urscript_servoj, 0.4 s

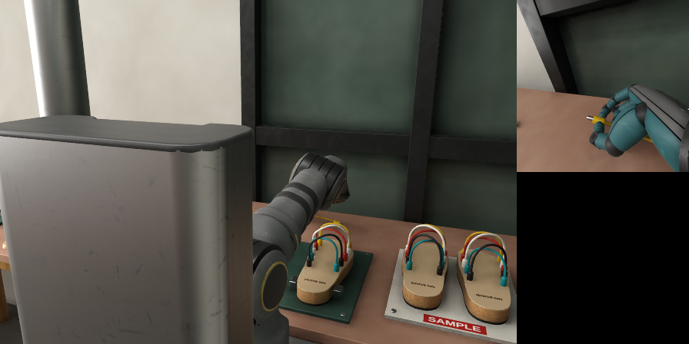R joints 10 67 23 51 50 33 -26, 710 156 33, 0 79 -62, 100 0 0, 0, tips 14 29 90, 16 47 92, 5 37 53. Torso joints 429. Base. Camera -408 -228 454, 89 39 -26, 40 -92 -1
servoj([0.1819, 1.1759, 0.3976, 0.8926, 0.8798, 0.5823, -0.4570])
rq_move(254)
set_thumb([0.014, 0.029, 0.090])
set_index([0.016, 0.047, 0.092])
set_middle([0.005, 0.037, 0.053])
set_torso([0.429])
set_base([0.000, 0.000, 0.0000])

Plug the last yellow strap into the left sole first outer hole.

servoj([0.1593, 1.0843, 0.3437, 0.9129, 0.8284, 0.5981, -0.4032])
rq_move(255)
set_thumb([0.016, 0.041, 0.084])
set_index([0.018, 0.034, 0.084])
set_middle([0.005, 0.038, 0.052])
